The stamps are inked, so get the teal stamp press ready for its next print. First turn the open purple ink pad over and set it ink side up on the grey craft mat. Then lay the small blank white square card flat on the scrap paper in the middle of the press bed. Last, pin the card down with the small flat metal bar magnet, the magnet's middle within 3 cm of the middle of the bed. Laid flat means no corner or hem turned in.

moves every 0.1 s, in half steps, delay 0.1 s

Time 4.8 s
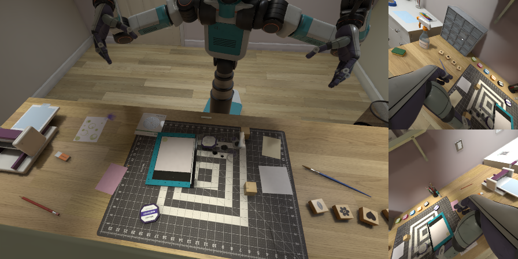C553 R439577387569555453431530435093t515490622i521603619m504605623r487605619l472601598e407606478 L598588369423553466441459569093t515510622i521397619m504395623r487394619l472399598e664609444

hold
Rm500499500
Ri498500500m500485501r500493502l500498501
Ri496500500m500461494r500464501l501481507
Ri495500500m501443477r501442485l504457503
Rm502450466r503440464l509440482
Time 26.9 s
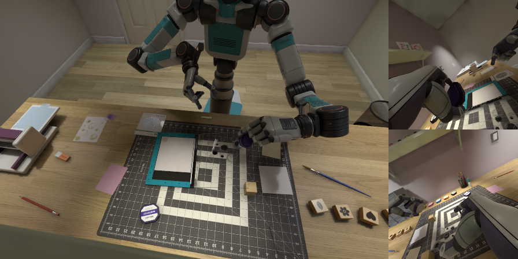C553 R507623371569550447440497420050t515500622i515595621m507536586r491531578l482532570e423630457 L537618322440580498579560515027t515486622i515421623m507468569r492471564l483469557e606632390

R464518505507488535500e469454509 L472524438483488471500
R467520509507488535500e471456509 L472526438485488471500
R469518515507490533500e477462510 L474524438483486471500
R471520517507490533500 L472524436483486469500
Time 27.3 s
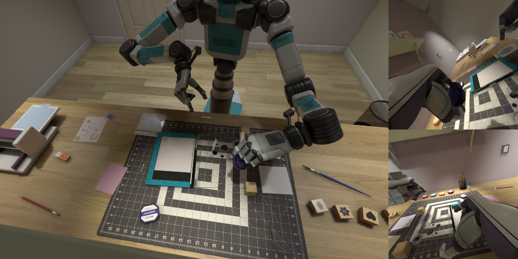C553 R499628373557569455449487415050t515500622i515595621m507536586r491531578l482532570e417621459 L532625308460590484589543516027t515486622i515421623m507468569r492471564l483469557e599624383

R471522517507488533500 L472526436483486469500
R471522517509488533500 L474526436483488471500
R471520517507490533500 L474528438483488471500
R471520517507490533500 L472530440483488471500
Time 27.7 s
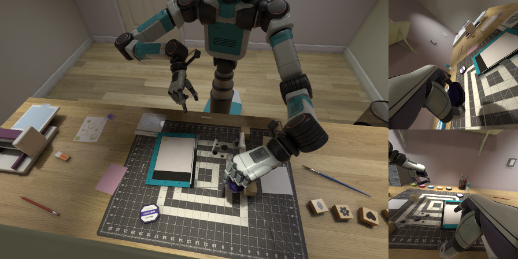C553 R492633377541584464461480410050t515500622i515595621m507536586r491531578l482532570e414615461 L528631293483594470595524521027t515486622i515421623m507468569r492471564l483469557e589616378

R471522517507488535500 L473534446483488473500
R471520517507488533500 L476544460486490475500
R474520518507490531500 L482556474488492479500
R475518516507492530500e494482501 L489558487491492485500
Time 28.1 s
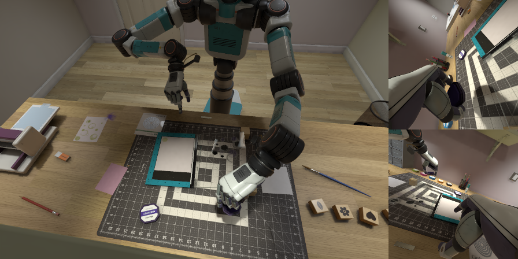C553 R485638381520594471474477406050t515500622i515595621m507536586r491531578l482532570e412612463 L524640282504591460596507527027t515486622i515421623m507468569r492471564l483469557e578611377

R479518514506492526500 L496556496493494489500
R483514512504492522500 L496546500493496493500
R485512511504494520500 L496536502495498494500
R487510509503496516500 L498518502
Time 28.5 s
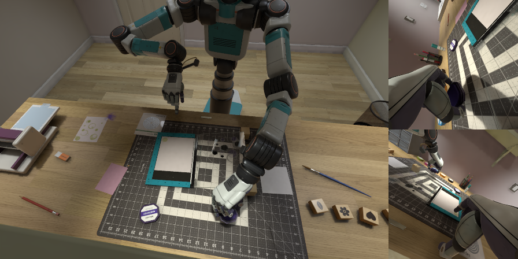C553 R480642384504597476484477404050t515500622i515595621m507536586r491531578l482532570e411610463 L523651280513588455595501530027t515486622i515421623m507468569r492471564l483469557e577616378

R490506505503496512500
hold
R500500502500500502500
hold
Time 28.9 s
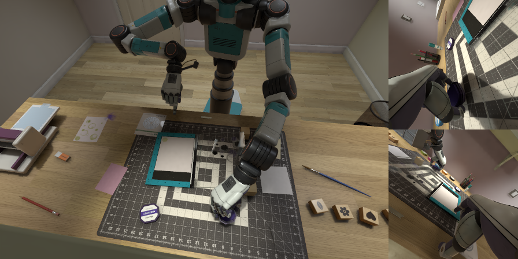C553 R478644385498597477488477403050t515500622i515595621m507536586r491531578l482532570e411609464 L523652280514588455595500530027t515486622i515421623m507468569r492471564l483469557e577616378

hold
hold
hold
L502496502
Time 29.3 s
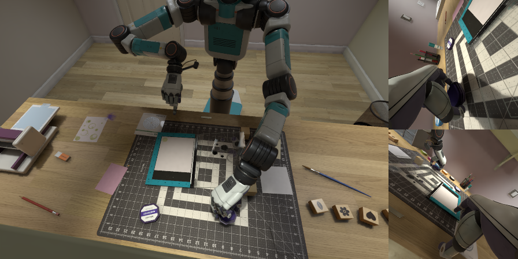C553 R478644385497597477488477403050t515500622i515595621m507536586r491531578l482532570e411609463 L523652281514588455595500530027t515486622i515421623m507468569r492471564l483469557e577616378

R502500500 L502496502
R500500500 L500498502
L498498500
hold
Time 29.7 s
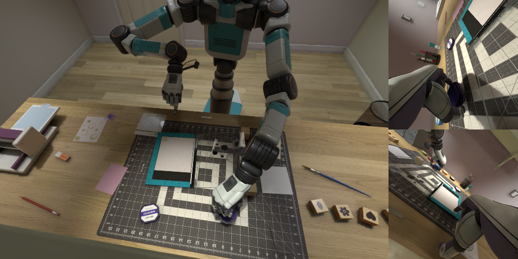C553 R478644385497597477488477403050t515500622i515595621m507536586r491531578l482532570e411610463 L523652281514588455595500530027t515486622i515421623m507468569r492471564l483469557e577616378

hold
L502504502496500496500
R502498502 L502512502489500493500
L500518500489502495500
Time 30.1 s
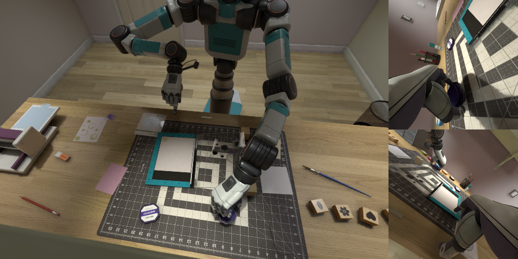C553 R478644385497597477488477403050t515500622i515595621m507536586r491531578l482532570e411610463 L523653280515587453595499530027t515486622i515421623m507468569r492471564l483469557e578618379

L500518500
L500516502498500500500
L498514502
L500508500
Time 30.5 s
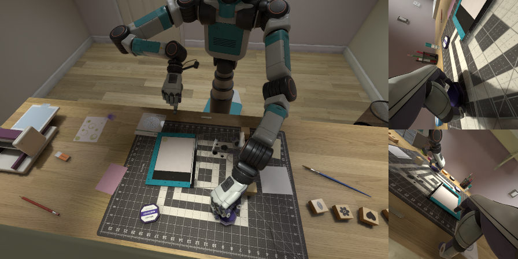C553 R478644385497597477488477403050t515500622i515595621m507536586r491531578l482532570e411610463 L523657280516585450596499529027t515486622i515421623m507468569r492471564l483469557e578620380

hold
Lt500487498
hold
hold
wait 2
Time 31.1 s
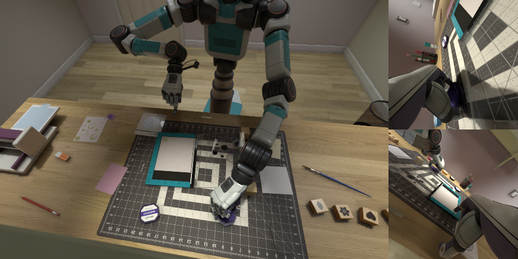C553 R478644385497597477488477403050t515500622i515595621m507536586r491531578l482532570e411610463 L523658280516585449596499529027t515486622i515421623m507468569r492471564l483469557e578620380

L498498500
hold
hold
R500498502 L500498502
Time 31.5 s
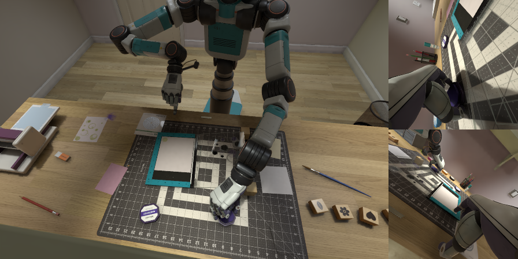C553 R478644385497597477488477403050t515500622i515595621m507536586r491531578l482532570e411610463 L522658280516585449596499529027t515486622i515421623m507468569r492471564l483469557e578620380

hold
Lt500491499i500509500
Lt500497500i500502500r500500499
Lt500501500i501500500r500500499l500500499
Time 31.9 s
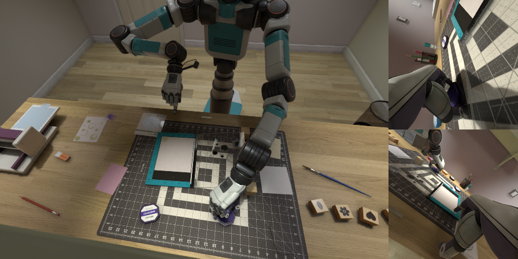C553 R478644385497597477488477403050t515500622i515595621m507536586r491531578l482532570e411610463 L522658280516585449596499529028t515486622i515420623m507468569r493471564l483469557e578620380

Li501500500r499500500l499500500
Lt500501500i500499500r499500500l500500501
L500498500t500501500r500500501l501500501
Lt500504500i500497500r501500500l501500500
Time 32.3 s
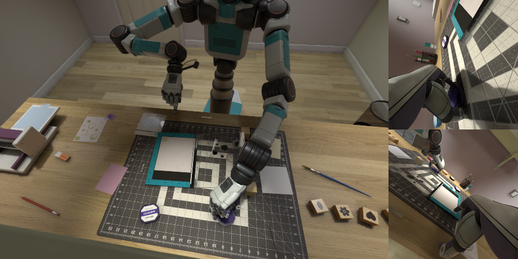C553 R478644385497597477488477403050t515500622i515595621m507536586r491531578l482532570e411610463 L523658280516585450596499530030t515488622i515418623m507468569r492471565l483469557e578620380

Lt500507500i500493500m500499506r500500503l500501504
Lm500498509r499499507l499500506
Lt500502500m500498509r499499506l500499510
Lm499497509l500499506
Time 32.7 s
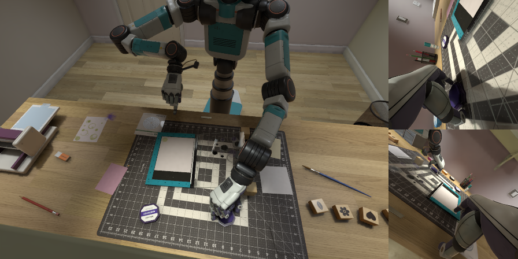C553 R478644385497597477488477403050t515500622i515595621m507536586r491531578l482532570e411610463 L523658280516585450596499530041t515495622i515411622m507466578r492470571l482469563e577620380

Lm499498507r500499503
L500496502m500498506r500499503l500499502
L500482504m500499504r500499503l500499502
L500466504500498500500r500499503l500499502
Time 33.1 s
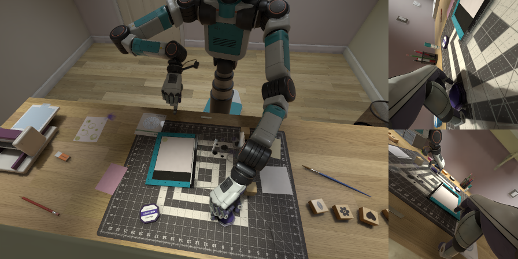C553 R478644385497597477488477403050t515500622i515595621m507536586r491531578l482532570e411610463 L522657281516585450596499529042t515494622i516411622m506464586r492469575l482468566e578620380

L498452504502496500500r500500503l500500504
L499444508502496500500l500500504
L505434514502494502500
L516432519504488504500
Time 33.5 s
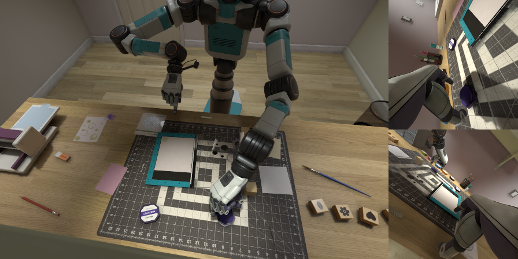C553 R478644385497597477488477403050t515500622i515595621m507536586r491531578l482532570e411610463 L523645282518586451594499533042t515494622i516411622m506464586r492469578l482468570e580617378

L533440529509480507500e542494498
L546458538513474509500e555506505
L558478543513470509500
L565492546513468511500
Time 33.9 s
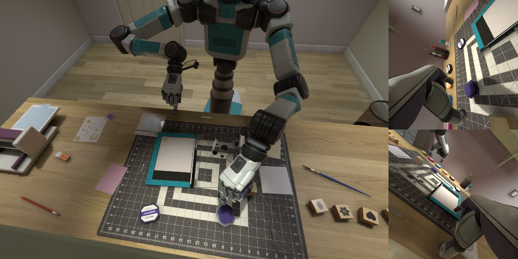C553 R478644385497597477488477403050t515500622i515595621m507536586r491531578l482532570e411610463 L532636290520590461587502550042t515494622i516411622m506464586r492469578l482468570e591618379

L564498544513468511500
L562500542515468509500
L562498544515468511500
L564498544515468511500
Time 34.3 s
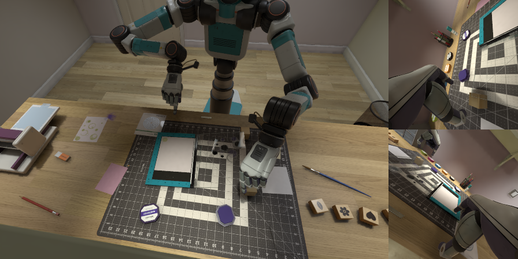C553 R478644385497597477488477403050t515500622i515595621m507536586r491531578l482532570e411610463 L546635300520595476572502569042t515494622i516411622m506464586r492469578l482468570e603623384

L566500544515468509500
L564500544513468509500
L566498546513468509500
L568498546515470511500
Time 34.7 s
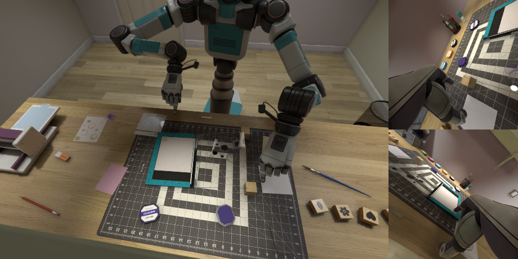C553 R478644385497597477488477403050t515500622i515595621m507536586r491531578l482532570e411610463 L560635311517598490553500585042t515494622i516411622m506464586r492469578l482468570e614626389

L566500544515470511500
L564500544515468509500
L562500542515468509500
L558506539513472509500
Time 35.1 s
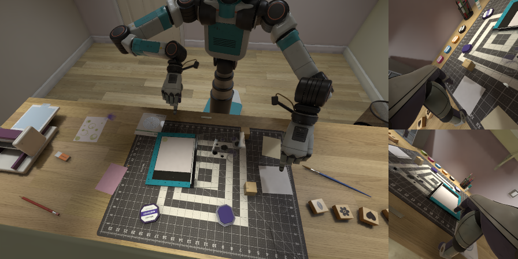C553 R478644385497597477488477403050t515500622i515595621m507536586r491531578l482532570e411610463 L574636321510599504532493595042t515494622i516411622m506464586r492469578l482468570e623628395

L547526532511474509500
L534544523511478507500
L519552512508484503500
L508552503504488502500
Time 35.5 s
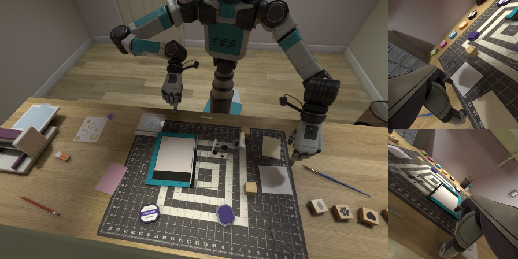C553 R478644385497597477488477403050t515500622i515595621m507536586r491531578l482532570e411610463 L582644326503599512516488598042t515494622i516411622m506464586r492469578l482468570e629632402

L502546500502492502500
L500536500502496502500
L500518500
hold
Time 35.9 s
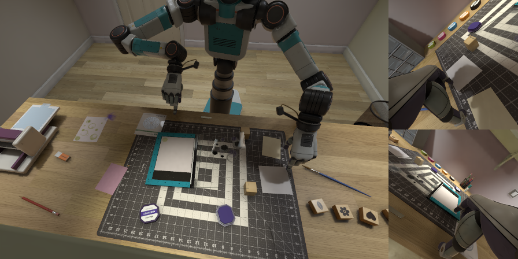C553 R478644385497597477488477403050t515500622i515595621m507536586r491531578l482532570e411610463 L582652326502599514513486598042t515494622i516411622m506464586r492469578l482468570e629635404

L500498500500500500500
hold
hold
hold
R500500500
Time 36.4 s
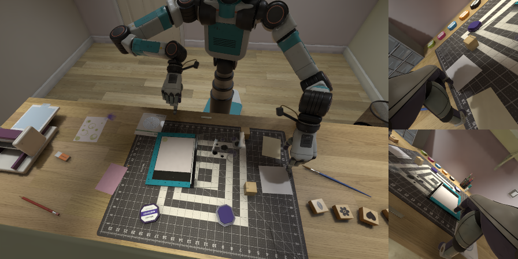C553 R478644385497597477488477403050t515500622i515595621m507536586r491531578l482532570e411610463 L582652326502599514512486598042t515494622i516411622m506464586r492469578l482468570e629635404

L500498502
hold
R498500500 L500500500
R500500498 L502500500
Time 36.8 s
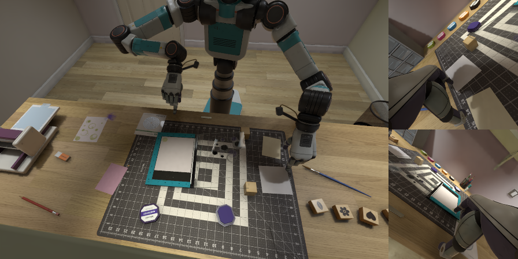C553 R478644385497597477488477403050t515500622i515595621m507536586r491531578l482532570e411610464 L582652326502599514513486598042t515494622i516411622m506464586r492469578l482468570e628635404

hold
Lt500501500i500499500m500500502
R500498500 Lt500504500i501495499m499494512r499498504l500499502
Lt500510500i503490498m498478528r497487527l499496514
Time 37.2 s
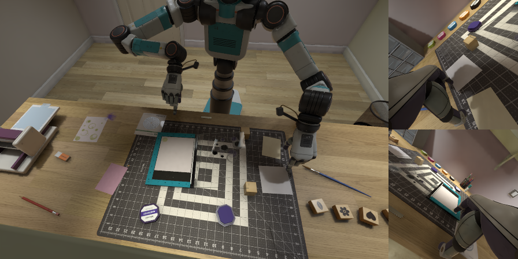C553 R478644385497597477488477403050t515500622i515595621m507536586r491531578l482532570e411610463 L582652326502599514512486598044t515495622i516409622m506462591r492468579l482468571e629635404

Lt500514500i505488497m498451533r494459542l494473532
Lt500512499i504491497m499441522r496436534l491444529
Lr498448515l492439512
Lt500503500m500477500r502467500l496463499
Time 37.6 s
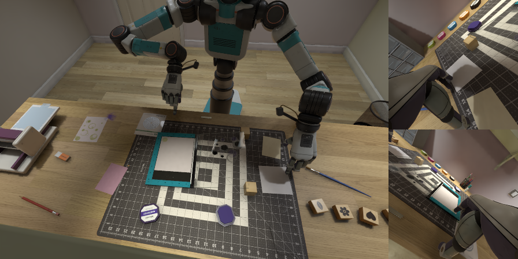C553 R478644385497597477488477403050t515500622i515595621m507536586r491531578l482532570e411610463 L582652326502599514512486598093t515509622i521397619m504403624r486410623l473417605e629635404

Lr501485497l500485495
Lt501501500i501498499m500498500l500495498
Lt502504499i502490496m500484495r499491496l499510504
Lm500483495r498492496l496515506
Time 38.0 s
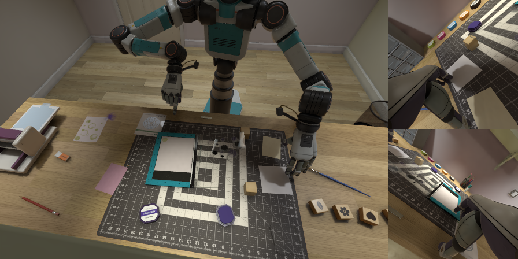C553 R478644385497597477488477403050t515500622i515595621m507536586r491531578l482532570e411610463 L582652326502599514512486598093t515511622i522393618m504392622r487394619l472404602e629635404

Lt501503499m500483494r498490495l497514505
Lm500484492r498488493l498515503
Lm500484490r498487492l499515502
Lm500485490r499487491l500513501
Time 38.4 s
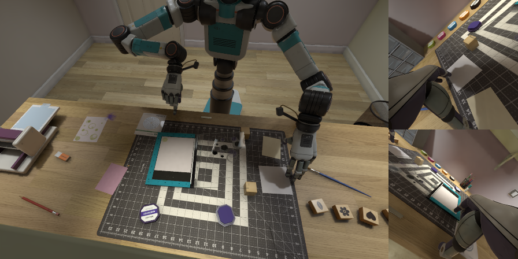C553 R478644385497597477488477403050t515500622i515595621m507536586r491531578l482532570e411610463 L582652326502599514512486598093t517514621i523387615m504369612r484379611l468426608e629635404

Lm501488491r499487490l501509501
Lm501492493r499488490l502507500
Lm500493494r499489490l503508500
Lm500495496r499492491l504510499
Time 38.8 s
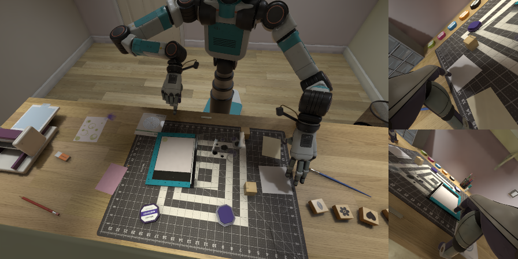C553 R478644384497597477488477403050t515500622i515595621m507536586r491531578l482532570e411610463 L582652326502599514512486598093t517514621i523387615m505356602r483364599l470437608e629635404

Lr499495494l504509499
R500498504 L500498502l503506499
Lr500499498
hold
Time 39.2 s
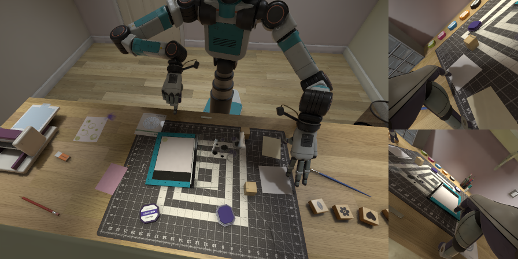C553 R478644385497597477488477403050t515500622i515595621m507536586r491531578l482532570e411610463 L582652326502599514512486598093t517515621i523387615m504352600r482358593l474446607e629635405

Lm500500499
L494500497
hold
hold
Lm500500501
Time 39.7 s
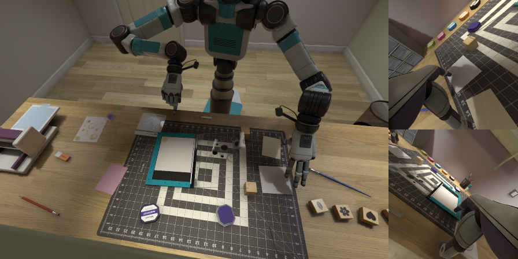C553 R478644385497597477488477403050t515500622i515595621m507536586r491531578l482532570e411610463 L581652326502599514513486598093t517515621i523387615m504352599r482358592l474446607e628635404

hold
hold
Rt500499500i500501500
Rt500496500i500504499 Lm500499499
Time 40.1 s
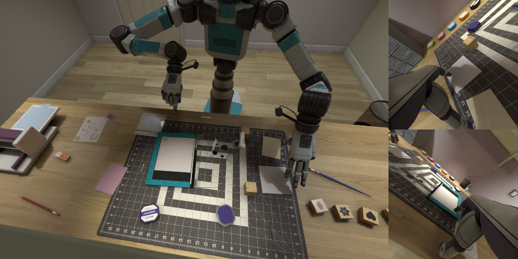C553 R478644385497597477488477403050t515500622i515595621m507536586r491531578l482532570e411610463 L581652326502599514513486598093t517515621i523387615m504352600r482358592l474446607e628635404

Rt500493500i500507498
Rt500492500i500507498
Rt500494500i500505498 Lm500499499
hold
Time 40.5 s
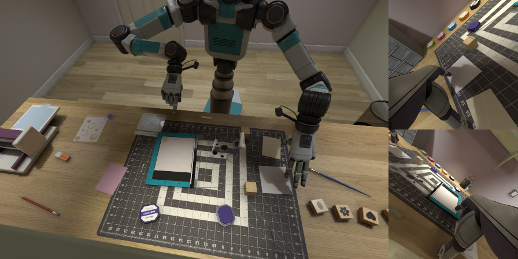C553 R478644385497597477488477403062t515491622i515602619m507536586r491531578l482532570e411610463 L581652326502599514513486598093t517515621i523387615m504352599r482358592l474446607e628635404

hold
hold
Rt500502500i500499500 L502508502
Rt500505500i500496501 L502516504
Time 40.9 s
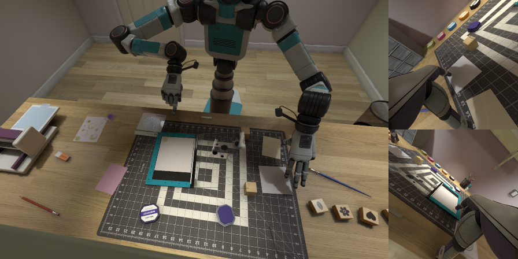C553 R478644385497597477488477403064t515491622i515603619m507536586r491531578l482532570e411610464 L581653326502599514513486598093t517515621i523387615m504351598r482358592l474446607e628635404

Rt500508500i500493502 L500520502
R500500498t500510500i500491503 L500520500
Rt500510499i500491502 L500518500
Rt500511493i500490495 L502512500
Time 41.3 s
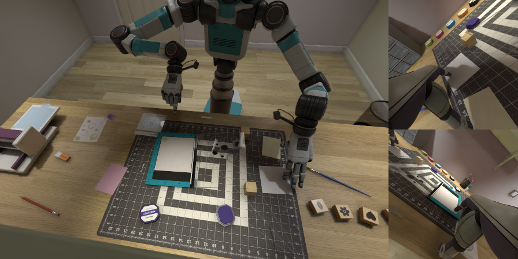C553 R478644385497597477488477403048t515502622i515593621m507536586r491531578l482532570e411610464 L581657326502599514512486598093t517515621i523387615m504351598r482358592l474446607e628637406

Rt500511487i500489489 L508506499
Rt501509487i501489484 L516502497
Rt501509490i501490488 L520498496
Rt501509494i501490494 L520498496
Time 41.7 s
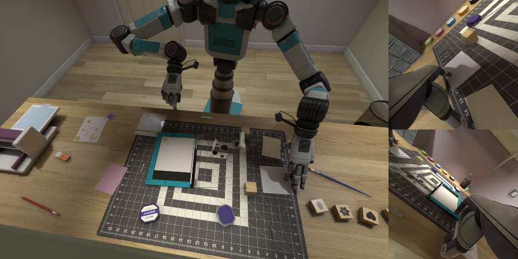C553 R478644385497597477488477403027t516515608i516578607m507536586r491531578l482532570e411610464 L584658325502599514513486598093t517515621i523387615m504351598r482358592l474446607e630636407

Rt501510496i501490498 L520500498
Rt501510498i501490500 L520498498
Rt501504499i501495500 L512488497
Rt500503500i500496500 L502480496500498502500
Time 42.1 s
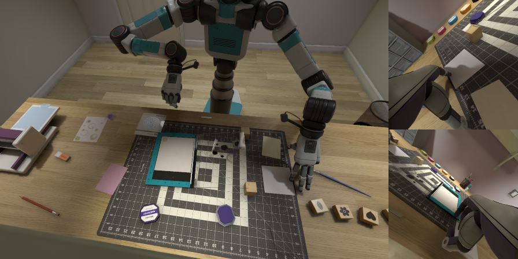C553 R478644385497597477488477403010t517526604i518567605m507536586r491531578l482532570e411610464 L588657324502599514513486598093t517515621i523387615m504351598r482358592l474446607e631635407

Rt500501500 L491482487499498508500
Rt500502500 L484490475497498514500
Rt500501500 L479496464496496520500
Rt500502499i500497498r500500498l501500499 L474498458494494525500
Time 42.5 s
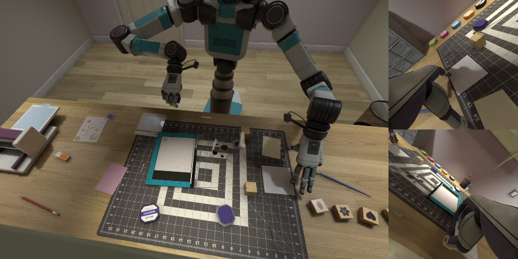C553 R478644385497597477488477403007t517528604i518565605m507536586r491531578l482532570e411610464 L584655319492599512512489599093t517515621i523387615m504351598r483358592l474446607e628636405

Rt500501500i500500499r500500499l500500501 L472502458494494527500
Rt500501500i500501500l500500501 L474502460494494525500
L481500466494494521500
L486500475495496516500
